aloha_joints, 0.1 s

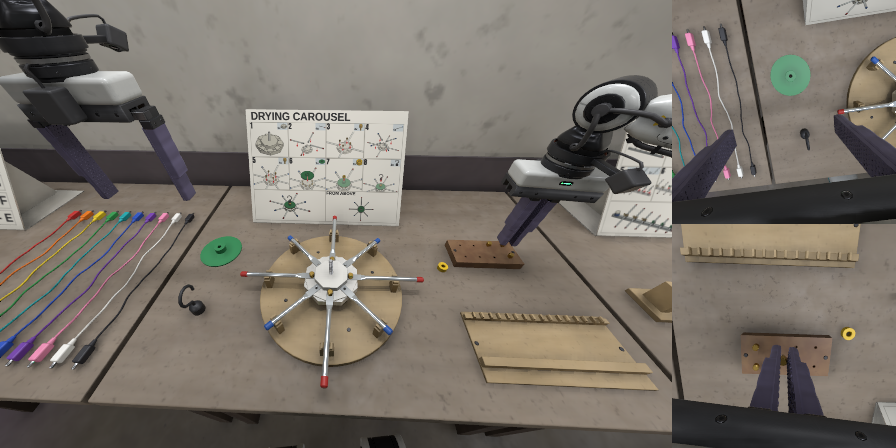R joints 115 68 -110 98 -81 92 42, 449 -397 880, 0 0 -100, 23 97 0, 9. L joints 123 45 -104 83 -69 102 -150, 492 289 1008, 0 0 -100, -11 -99 0, 128. Torso joints 251. Base. Camera 152 -6 1226, 73 -6 -68, -8 -100 0
[2.139, 0.794, -1.819, 1.444, -1.200, 1.786, -2.614, 1.00, 1.998, 1.186, -1.916, 1.706, -1.412, 1.600, 0.725, 0.07, 0.251, 0.000, 0.000, 0.000]

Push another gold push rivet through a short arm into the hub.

[2.136, 0.796, -1.820, 1.448, -1.201, 1.782, -2.613, 1.00, 2.023, 1.156, -1.930, 1.781, -1.384, 1.595, 0.894, 0.00, 0.253, 0.000, 0.000, 0.000]
